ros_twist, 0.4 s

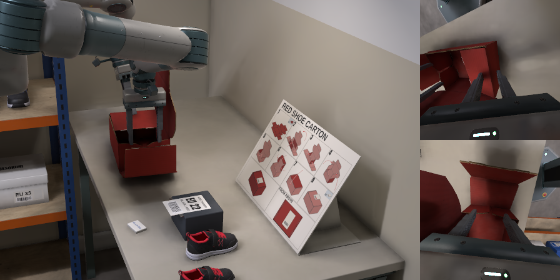R 538 74 112, 0 1 -100, -94 34 0, 80. L 618 304 112, 2 -37 -93, 34 88 -34, 40. Base. Camera -313 -1428 898, 54 73 -42, 81 -58 3

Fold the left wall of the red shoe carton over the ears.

right_twist: {linear: {x: 0.000, y: -0.002, z: 0.000}, angular: {x: 0.00, y: 0.00, z: 0.00}}
right_gripper: {position: 0.080}
left_twist: {linear: {x: -0.008, y: -0.018, z: -0.016}, angular: {x: 0.26, y: -0.09, z: 0.02}}
left_gripper: {position: 0.040}
cmd_vel: {linear: {x: 0.000, y: 0.000}, angular: {z: 0.000}}
